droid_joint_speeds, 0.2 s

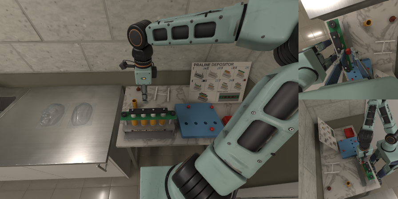R joints 55 34 102 114 -35 77 -32, 370 142 257, 0 0 -100, 100 0 0, 20. Torso joints 412. Base. Camera -1 132 647, 68 -2 -74, -3 -100 0

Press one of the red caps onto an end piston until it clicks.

[-0.36, -0.20, 0.11, -0.08, 0.22, 0.05, 0.37, 0.92, -0.004, 0.000, 0.000, 0.00]
